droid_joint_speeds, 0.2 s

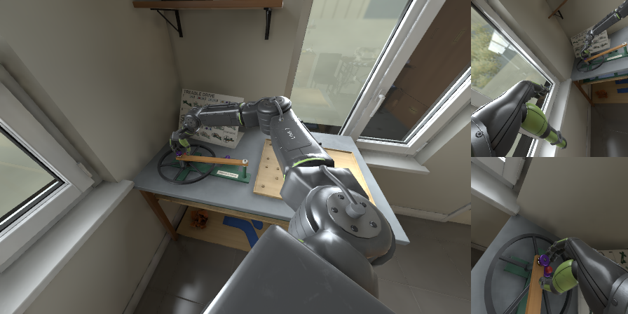R joints 93 48 -108 70 92 -39 6, 641 -315 141, 1 -2 -100, 96 29 1, 43, tips 15 19 124, 25 79 126, 6 76 125, -10 40 66, -21 39 59. L joints 114 84 -29 130 -54 102 -142, 208 273 498, 23 -11 -97, -87 43 -26, 96, tips 15 12 123, 21 -106 124, 4 -106 125, -13 -107 122, -28 -104 102. Torso joints 401. Base. Head -48 42. Camera 78 -60 617, 50 -55 -67, -74 -67 0

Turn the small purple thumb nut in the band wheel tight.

[-0.14, -0.38, 0.18, -0.63, 0.25, -0.09, -0.36, 0.60, 0.000, 0.000, 0.000, -0.004, -0.006, -0.003, -0.001, -0.002, 0.002, 0.000, 0.000, 0.000, 0.000, 0.000, 0.000, -0.01, 0.04, 0.00, 0.00, 0.01, -0.01, -0.04, 0.00, 0.000, 0.000, 0.000, 0.000, 0.000, 0.000, 0.000, 0.000, 0.000, 0.000, 0.000, 0.000, 0.000, 0.000, 0.000, 0.000, 0.000, 0.000, -0.01, 0.00, 0.00]
